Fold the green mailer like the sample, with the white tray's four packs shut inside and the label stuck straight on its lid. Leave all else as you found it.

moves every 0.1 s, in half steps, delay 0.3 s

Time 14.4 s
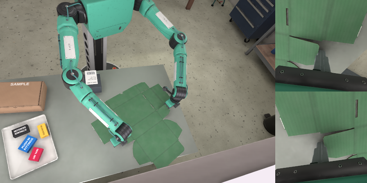C558 R516764314499600500579501562000e447692375 L597762379499600500579501562000e598688472

L436476455493500507500
L438492455493500507500
L437510457495500507500
L443530462493500509500
R501492504 L450544465490500511500
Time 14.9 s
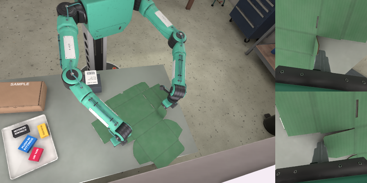C558 R516764315500600500579500562000e447692375 L584752369493600495579509561000e591685464

R511470512500500498500 L467556477490500511500e459534476
R523446521503500496500 L480554487493500507500
R536436531505502495500 L490534497495500503500
R545444538505500495500 L496512501
R555462544505500493500 L496512501
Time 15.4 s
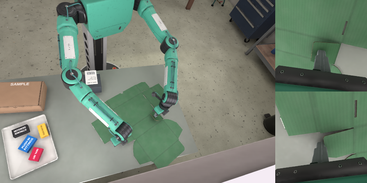C558 R518760316501600500579499562000e446689375 L572762359485598489577519560000e581693458

R562478549507500493500
R562496549507500493500
R562514549507500493500e538512515
R555534544507500491500e536520515
R547548539508500489500
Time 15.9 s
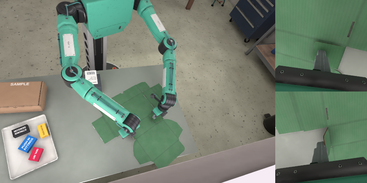C558 R531749326507600505579492561000e451687376 L571764359484598487577520560000e580693458

R532556529508500489500
R522558519507500491500
R509536509
R500508502 L497508504
R484478496497500506500 L506478515503500496500
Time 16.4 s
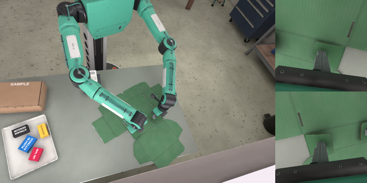C558 R543760336515598512577481560000e457695379 L571764359484598487577520560000e580693458

R467446491493500509500 L516444532507500493500
R447424505490500511500e445454474 L509424556508500489500
R431426529490500511500 L489426577508500489500
R418448539492500511500 L483448593508500489500e564462549
R408472538493500509500 L488472599509500491500
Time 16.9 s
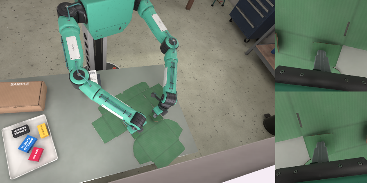C558 R539756334512599509578485561000e450690376 L573758362488599490578516561000e588688462

R403494533493500509500 L494494602509500491500
R401504529494500511500 L498506603509500491500
R401510529494500511500 L500510605509500491500
R401510531492500511500e421492503 L500512607509500491500e540492550
R399510531492500511500e425492506 L498512607510500489500
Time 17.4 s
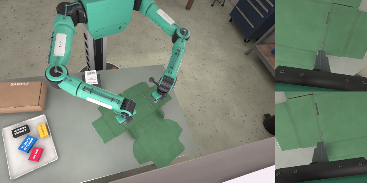C558 R517747343504600502579496561000e424685372 L570749387497600497579504561000e605682477

R401510531492500511500e426496510 L496514604510500489500
R403518531492500511500e430496513 L496518602510500489500
R409526532492500511500 L497528598509500491500
R425546532494500511500 L491548583509500491500
R446564529494500511500 L487566563507500491500
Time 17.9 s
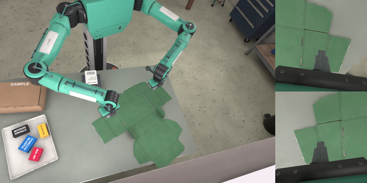C558 R490750351494600494579508561000e402683374 L569752414507600504579492561000e614680491

R471562518 L491562533505500493500
R491544507 L496544512
R500520502 L500522502
hold
hold
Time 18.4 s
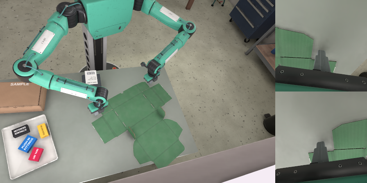C558 R476764357486599490578517560000e395687376 L567766429514598510578483560000e615686494

R519504525 L483504494
R535502541 L469502488e484502472
R533502539 L468500485500500502500e484500472
R519500523 L481500491
R508496513 L488496496
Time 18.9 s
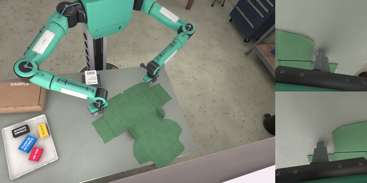C558 R478764359486598489578518560000e397688376 L565766429514598511578482560000e614686492

R507490509 L492488497
R509470509 L490468497
R514448512 L487448492
R523438521503500494500e507476495 L478438487495500505500
R527444524505500491500e509476495 L472446482493500509500
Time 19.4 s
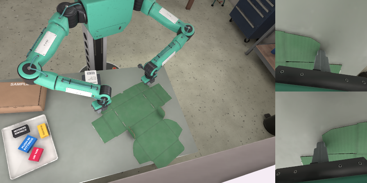C558 R480764362485598489578518560000e398688375 L563765428515598512578481560000e613685490

R505480507510500489500e490494503 L494480499490500513500
R482522485510500487500 L522522519490500513500
R472554480510500487500 L529552522490500513500
R483560490510500487500 L516560514490500513500
R500542502508500489500 L500544502490500511500
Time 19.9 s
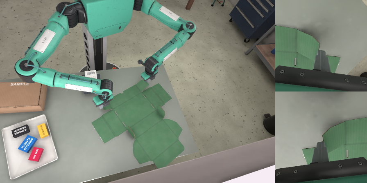C558 R482754364490599493579512561000e395685376 L561756426509599507578488561000e616683494

R511514510505500491500 L487512492493500507500
R511500510 L478472483495500505500e496490487
R503498506 L470446482495500505500e495478481
L459438472495500507500e490478472
L450448465495500507500e485482464
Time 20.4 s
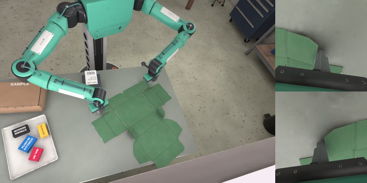C558 R480764362500600500579501561000e391689378 L563765427501600500579499562000e617688499

L443462458493500507500
L438476455493500507500
L436490455493500509500
L438508455493500509500
L445530460493500509500
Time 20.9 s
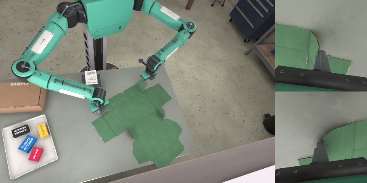C558 R481764362500600500579500561000e392689377 L552752419495600496579507561000e613684490

R501492504 L452544465492500511500
R513470512502500498500 L467556475492500511500e480540485
R526446520503500496500 L480556485493500509500
R538440529503500494500 L491536495
R545446536505500493500e526484489 L496514501
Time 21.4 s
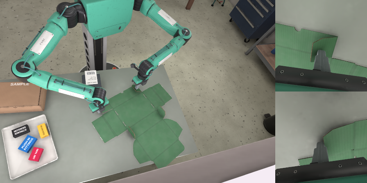C558 R481763363500600500579500561000e392688377 L537759407486599490578517561000e606692482

R555462544507500493500 L498512502
R560476549507500493500 L498514502
R564494549507500493500
R562512547505500493500
R557532544507500491500
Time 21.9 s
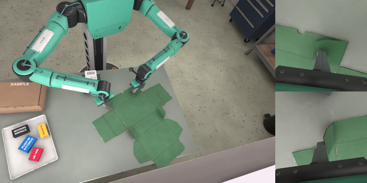C558 R492750371505600504579493561000e398685375 L536764406484598487577521560000e605695482

R547548539508500489500
R532558529508500489500e520532503
R520556519507500491500
R509536509
R502510502 L499508504
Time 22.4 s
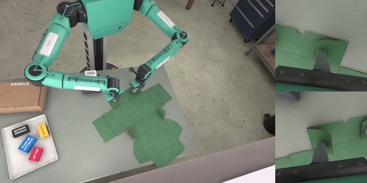C558 R506757382513599510578483560000e408693374 L536764406484598487577521560000e605695482

R491478489497500504500 L513478510503500496500
R481450477493500507500 L526450516505500493500
R482450481493500507500 L522452513505500493500
L509476511
hold
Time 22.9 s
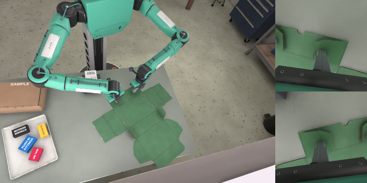C558 R507760382514598511578482560000e407692374 L537761407485598489577518561000e607692483

hold
hold
hold
hold
R518494498496500499500 L490496517498512498500
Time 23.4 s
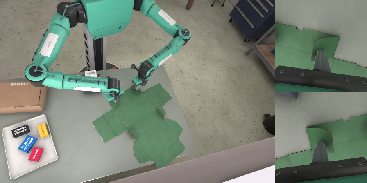C558 R505755380512599509578485560000e407691374 L539757408488599491578516561000e607690483

R537488495494500501500 L480494532499524496500
R545484492492500503500 L476494539499530496500e502492500
R545486492490500503500 L476494539499530496500e504486501
R546490490490502501500 L476492539499530496500
R545492492492502501540 L474492539499530496500
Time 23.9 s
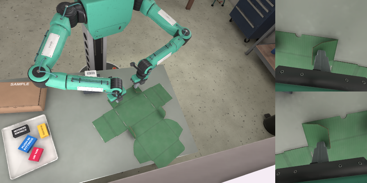C558 R511753379511599506578488561000e413690373 L536756413489599491586514549000e608689483

R546496490492500501540e553492497 L474494539499530496500
R546500490490500501540 L479494537499532496500
R544502490490500501540 L490496529499534496500
R544506490490502501540 L502498516498536498500
R544508488490502501539 L509498511498538498500
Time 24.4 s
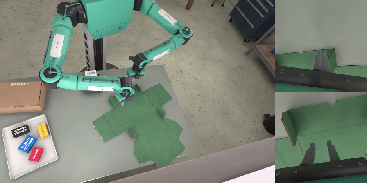C558 R523752376510599498579494561051e426688372 L530755422490599493597511523000e608686483

R544512488492500503500 L511498510499538496500
R542514490494500501500 L509498509497538495500
R538520491496500499500 L509500511499538496500
R525530495496500499500 L509500511499538496500e505486505
R512536500 L509498511499538496500
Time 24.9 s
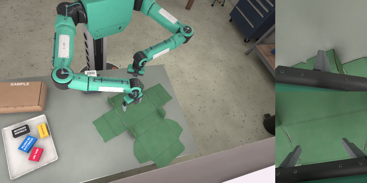C558 R535755372508599490579499561110e439690373 L532754425491599494599508489000e610685485

R504532501 L509498509498538498500
R502522500 L509498509498538498500
R500520502 L509498509499538496500
R498520502 L511500510499538496500
R496528501 L511502506499538496500
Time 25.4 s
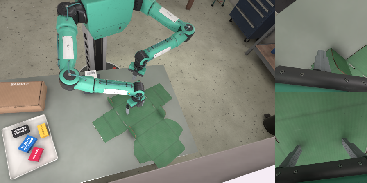C558 R539763371508599489579500561110e443694375 L534754428492600495589505455000e611682487

R496536501 L512502500499538496500
R496538501 L511502491499538496500
L510502489499534496500
L507500491498522498500
L503500496
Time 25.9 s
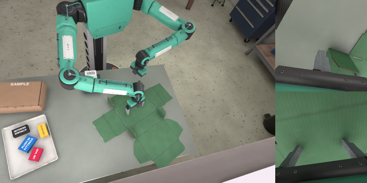C558 R539764371510599488579499561110e443695375 L537755429494600496568501427000e612681487

hold
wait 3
L503500496
hold
hold
hold
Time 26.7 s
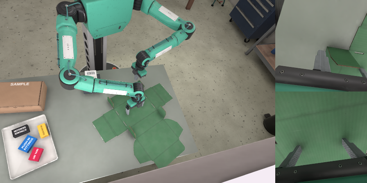C558 R539764371509599489579499561110e443695375 L537755428494600495561500421000e612681487

L512498486e497492495
L522494471
L527480463
L527466463
L537464453
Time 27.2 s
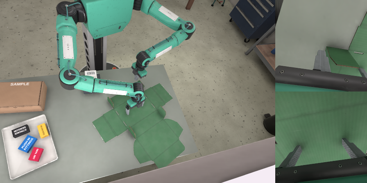C558 R539764371509599489579499561110e443695375 L539755426495600495561500421000e612679487

L542470445
L547482438498500500500
L549494436e492492487
Re506510503 L549510438
L544522443
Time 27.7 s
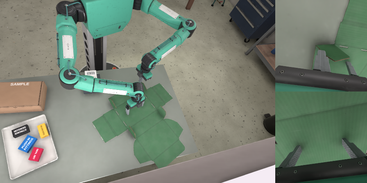C558 R539764371510599489579499561110e443695375 L547746415494600496561501421000e611675486

L536528455
L524528469
L514522484
L510512489
L522488473
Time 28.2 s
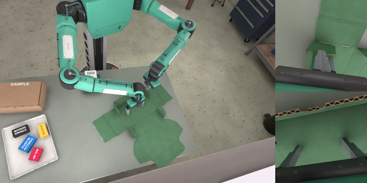C558 R539764371509599489579499561110e444694375 L557748401494600495561500421000e608676482

L542466445500500498540
L554462429500500500540
L557472425500500500540
L559484423500500500540
L559492421500500500540e454498451
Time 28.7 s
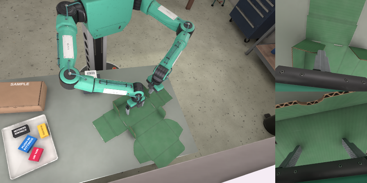C558 R539764371509599489579499561110e443694375 L564744393494600496561500420008e605675478

L557506423500500500540
L552522432498500498530
L530558460
L510580485
L500562500
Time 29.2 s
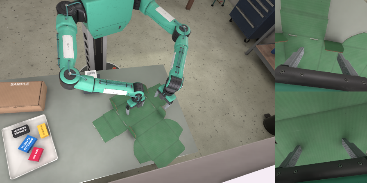C558 R539764371509599489579499561110e444693375 L579741373493600496561501420108e594677466

hold
L502502500
hold
hold
hold
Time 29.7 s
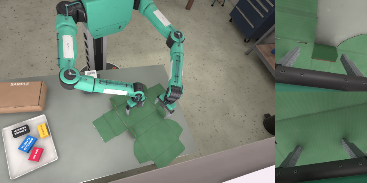C558 R539764371509599489579499561110e444693375 L582753370494600495561500420109e591683464

hold
L502502500
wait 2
L500502500
hold
L498506502
L495516507
L490514513
L487498518
L483480522e520482513
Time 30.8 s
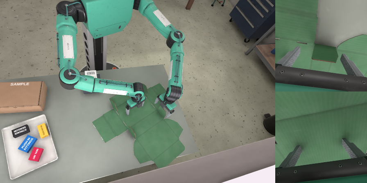C558 R539764371509599489579499561110e444693375 L581754370495600495561500420109e591684465

L478470529504500503500e522476517
L471464536507500507500e518480513
L468466544515500510500e513486512
L463472547518502515500e507492505
L461480549522502517500
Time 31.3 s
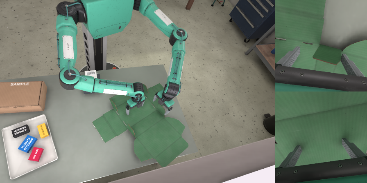C558 R539764371509599489579499561110e443694375 L578750375494600495561500421110e597680469

L461488551522500517500
L461494551522500515500
L463502549520500513500
L465506546516500512500
L468514544e512510514
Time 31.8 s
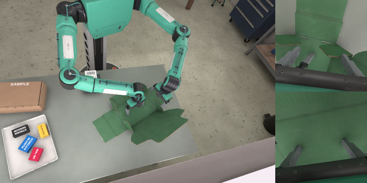C558 R539764371509599489579499561110e443694375 L569743387484598509560517422110e600678472

L471524538500500500500e517504521
L478526527495500495500
L488526514493500495500
L497526504498500498495
L510528489504500503500
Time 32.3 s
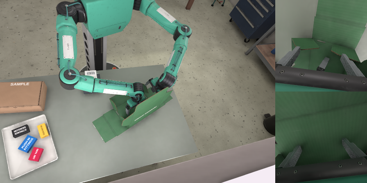C558 R539764371509599489579499561110e443694375 L561745397480597513560523423110e604679477

L517530480504500503475
L522534475500500498500
L519540478491500491477
L524546475478500481500
L516546484475500478478
